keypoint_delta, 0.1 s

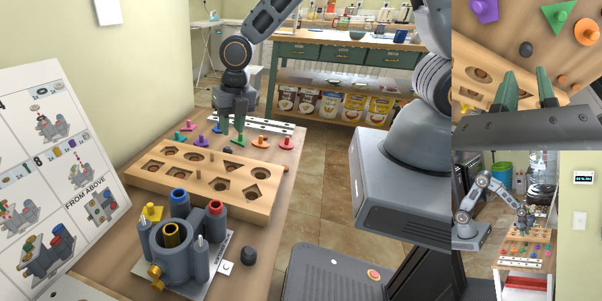R 19 284 556, -5 100 5, 93 3 37, 29. Base. Camera 380, 1 54 84, 100 -2 0

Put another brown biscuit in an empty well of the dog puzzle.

R535499540503501502507500490 B500500500
